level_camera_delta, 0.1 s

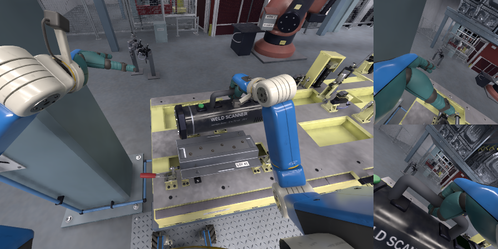R 181 368 486, -7 92 38, -16 -39 91, 0, tips 14 40 124, 21 47 124, 5 44 123. L -182 187 385, 63 39 68, 76 -9 -65, 96, tips 15 12 123, 21 -106 124, 4 -106 125. Base. Head -6 48. Camera 1459, 0 75 66, 100 0 0

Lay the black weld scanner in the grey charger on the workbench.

R499489495499500500500t504530486i497480489m500495497 L500499500
